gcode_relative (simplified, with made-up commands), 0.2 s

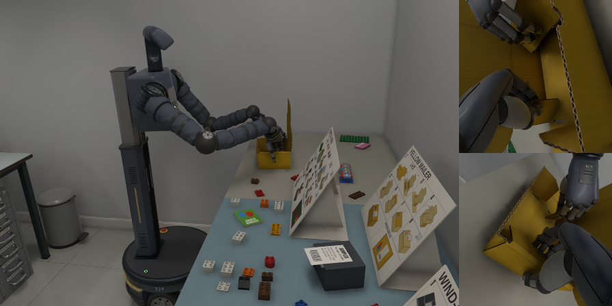R 599 -87 53, 20 -2 -98, 2 100 -1, 46, tips 15 20 124, 20 81 125, 4 81 124, -13 74 121, -27 75 109. L 630 88 53, 51 24 -83, -44 90 -1, 0, tips 15 -45 121, 19 -57 125, 3 -55 124, -13 -52 120, -28 -53 109. Base. Camera 550 -1775 726, -9 93 -36, 100 8 -5

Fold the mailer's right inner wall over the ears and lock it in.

T1 G91 G1 X0.0 Y0.0 Z0.0 A0.0 B0.0 C0.0 S31.2
